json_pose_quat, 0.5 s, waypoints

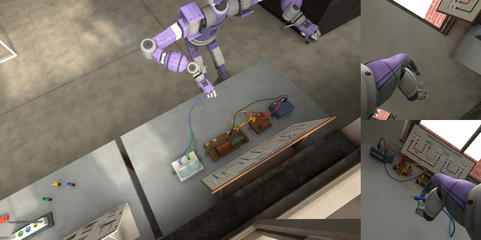R 473 -283 100, 24 12 -96, 97 6 24, 2, tips 18 34 106, 19 57 108, 6 45 63, -10 43 56. L 547 371 243, 49 40 -77, -87 16 -47, 13, tips 17 -27 106, 17 -68 108, 6 -43 74, -10 -40 66. Base. Camera 1057 -681 1158, -45 12 -88, 46 88 -12
{"right": {"position": [0.473, -0.283, 0.100], "rotation": [0.045, 0.675, 0.725, 0.126], "gripper": 0.002, "thumb": [0.018, 0.034, 0.106], "index": [0.019, 0.057, 0.108], "middle": [0.006, 0.045, 0.063], "ring": [-0.010, 0.043, 0.056]}, "left": {"position": [0.547, 0.371, 0.243], "rotation": [0.338, -0.647, 0.684, -0.024], "gripper": 0.013, "thumb": [0.017, -0.027, 0.106], "index": [0.017, -0.068, 0.108], "middle": [0.006, -0.043, 0.074], "ring": [-0.010, -0.040, 0.066]}, "base": [0.000, 0.000, 0.000]}

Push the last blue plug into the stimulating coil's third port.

{"right": {"position": [0.531, -0.359, 0.138], "rotation": [0.320, 0.584, 0.746, 0.034], "gripper": 0.000, "thumb": [0.018, 0.038, 0.104], "index": [0.020, 0.051, 0.105], "ring": [-0.010, 0.042, 0.057]}, "left": {"gripper": 0.014, "thumb": [0.017, -0.026, 0.107], "ring": [-0.010, -0.041, 0.065]}}
